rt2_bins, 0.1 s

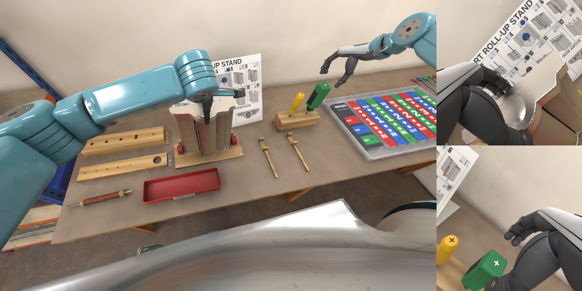R 540 -552 265, 4 9 -100, 100 0 4, 66, tips 15 6 124, 24 87 125, 6 87 125. L 488 -64 256, 1 -1 -100, -100 4 -1, 64, tips 15 -7 124, 24 -87 125, 6 -87 125. Base. Camera 118 -17 624, 53 -13 -84, -24 -97 0

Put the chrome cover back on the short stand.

0 128 128 128 128 128 128 79 128 128 128 128 128 128 128 128 128 128 128 125 128 128 128 123 128 128 128 128 128 128 128 128 128 128 128 128
